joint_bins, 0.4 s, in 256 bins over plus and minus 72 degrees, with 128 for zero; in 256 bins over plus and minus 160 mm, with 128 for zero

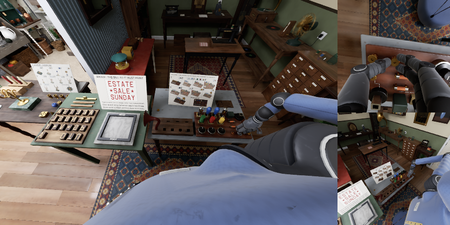R joints 96 109 -128 117 -61 -16 24, 285 -703 70, 0 0 -100, 32 95 0, 12, tips 0 -18 176, 15 16 178, -15 16 178. Torso joints 845. Base. Head -20 54. Camera 119 -36 875, 55 -19 -81, -34 -94 -1

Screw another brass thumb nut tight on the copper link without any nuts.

135 130 124 128 125 126 202 0 128 128 128 128 128 128 128 128 128 129 128 128 128 128 128
